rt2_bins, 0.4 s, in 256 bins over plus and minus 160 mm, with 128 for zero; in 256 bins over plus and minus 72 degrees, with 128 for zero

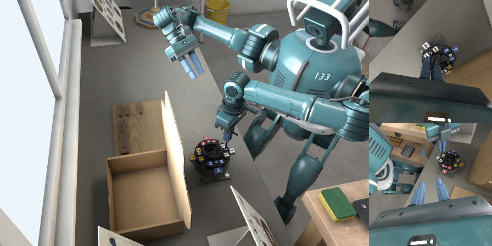R 338 -275 277, 0 71 -70, 100 0 0, 28. L 407 -74 161, 1 1 -100, 100 7 1, 5. Base. Camera 985 250 878, -52 -47 -71, -68 74 2

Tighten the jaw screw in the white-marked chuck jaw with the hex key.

0 128 128 128 128 128 128 191 128 129 127 128 129 45 255 128 128 128
